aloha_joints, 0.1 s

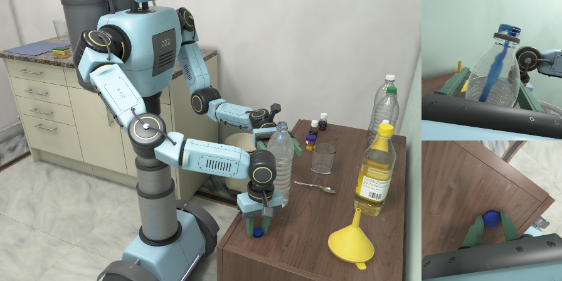R joints 54 26 -58 52 -123 82 -114, 550 -280 815, -2 1 -100, -72 -70 1, 34. L joints 24 -12 -22 72 -108 30 -72, 567 -133 989, 60 -80 -1, -80 -60 0, 86. Torso joints 353. Camera 783 -1011 1505, -40 79 -47, 90 44 -2
[0.417, -0.215, -0.382, 1.251, -1.877, 0.524, -1.257, 0.78, 0.937, 0.449, -1.004, 0.911, -2.152, 1.432, -1.998, 0.31, 0.353]

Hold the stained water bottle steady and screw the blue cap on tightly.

[0.417, -0.215, -0.382, 1.250, -1.876, 0.524, -1.258, 0.75, 0.937, 0.449, -1.004, 0.910, -2.153, 1.431, -1.998, 0.30, 0.353]
